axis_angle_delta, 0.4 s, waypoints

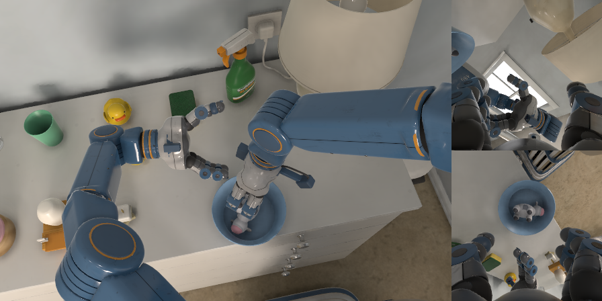R 424 128 191, -2 15 -99, -76 64 11, 89, tips 0 -57 116, 15 55 117, -16 55 117. L 529 185 186, -15 -99 -2, 76 -13 64, 112, tips 0 68 116, 15 -66 118, -15 -67 117. Camera 173 194 898, 42 -3 -91, -19 -98 -6

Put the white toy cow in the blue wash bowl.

done
